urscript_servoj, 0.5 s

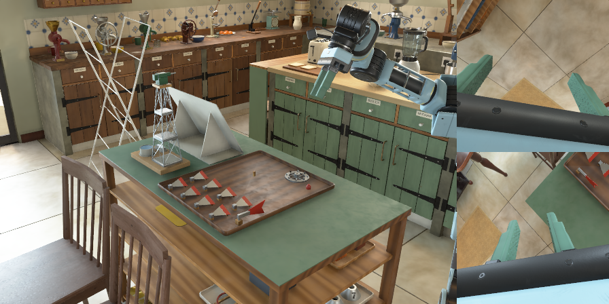R joints 156 62 -115 63 -97 98 -122, 474 -634 1366, 37 -32 -87, -87 -44 -21, 41. L joints 125 -2 -69 77 -70 113 -93, 363 -64 1305, 0 0 -100, 0 100 0, 110. Torso joints 500. Base. Camera 1642 -456 1692, -86 -32 -40, -35 94 -1
servoj([2.7157, 1.0776, -2.0080, 1.0947, -1.6985, 1.7042, -2.1265]) # right
rq_move(161) # right
servoj([2.1812, -0.0358, -1.2057, 1.3424, -1.2249, 1.9777, -1.6149]) # left
rq_move(0) # left
set_torso([0.500])
set_base([0.000, 0.000, 0.0000])

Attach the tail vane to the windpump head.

servoj([2.7072, 1.0715, -2.0089, 1.0799, -1.6958, 1.6975, -2.1332]) # right
servoj([2.1806, -0.0416, -1.2090, 1.3289, -1.2291, 1.9782, -1.6240]) # left
set_base([0.038, -0.005, -0.0441])
